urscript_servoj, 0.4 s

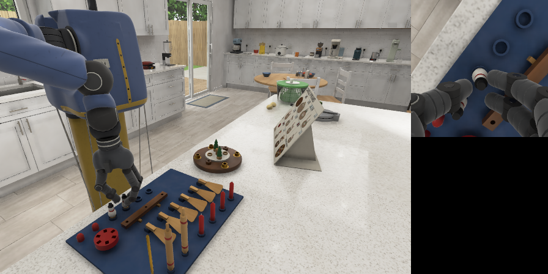R joints 111 48 -125 114 -64 5 108, 695 -304 63, 2 5 -100, 71 70 5, 16, tips 0 -20 176, 15 18 178, -15 18 177. Torso joints 777. Base. Camera 1274 -556 530, -62 67 -42, 73 68 0
servoj([1.9325, 0.8418, -2.1882, 1.9864, -1.1171, 0.0840, 1.8803])
rq_move(229)
set_thumb([0.000, -0.020, 0.176])
set_index([0.015, 0.018, 0.178])
set_middle([-0.015, 0.018, 0.177])
set_torso([0.777])
set_base([0.000, 0.000, 0.0000])

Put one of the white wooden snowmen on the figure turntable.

servoj([1.9273, 0.8407, -2.1882, 1.9854, -1.1144, 0.0800, 1.8805])
rq_move(243)
set_thumb([0.000, -0.017, 0.177])
set_index([0.015, 0.013, 0.178])
set_middle([-0.015, 0.013, 0.178])
set_base([0.000, 0.000, -0.0003])
